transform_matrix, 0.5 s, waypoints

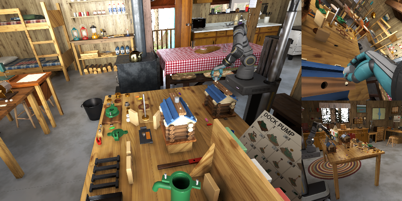R 430 207 1055, 0 0 -100, 83 -55 0, 19, tips 13 23 104, 18 54 106, 3 54 105. Base. Camera 1007 1288 1545, -7 -87 -49, -99 12 -6
matrix: 0.551 0.834 -0.001 0.430 0.834 -0.551 -0.002 0.207 -0.002 0.000 -1.000 1.055; gripper: 0.019; thumb: 0.013 0.023 0.104; index: 0.018 0.054 0.106; middle: 0.003 0.054 0.105
base: 0.000 0.000 0.000

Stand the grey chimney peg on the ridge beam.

matrix: 0.498 0.867 0.000 0.403 0.867 -0.498 -0.003 0.255 -0.002 0.001 -1.000 1.051; gripper: 0.004; thumb: 0.013 0.026 0.104; index: 0.018 0.051 0.105; middle: 0.003 0.053 0.105
